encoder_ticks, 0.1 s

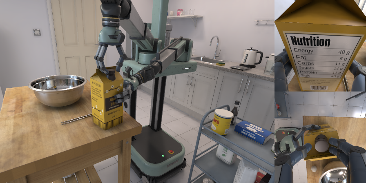R joints 51 108 220 0 -108 34, 433 -644 247, 0 0 -100, 8 -100 0, 39, tips 0 -29 146, 12 27 147, -12 28 147. L joints -62 80 240 77 -17 10, 406 -638 129, 20 -95 -23, -98 -20 0, 88, tips 0 54 146, 12 -51 147, -12 -51 147. Torso joints 684. Camera 985 -902 386, -77 53 -36, 55 83 5
2627,3277,220,2046,820,2438,39,0,-29,146,12,27,147,-12,28,147,1346,2964,240,2919,1857,2163,88,0,54,146,12,-51,147,-12,-51,147,684

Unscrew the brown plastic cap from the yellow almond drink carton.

2626,3277,220,2046,820,2437,25,0,-20,146,12,18,147,-12,18,147,1347,2962,240,2918,1856,2164,73,0,19,142,12,-21,144,-12,-21,144,684
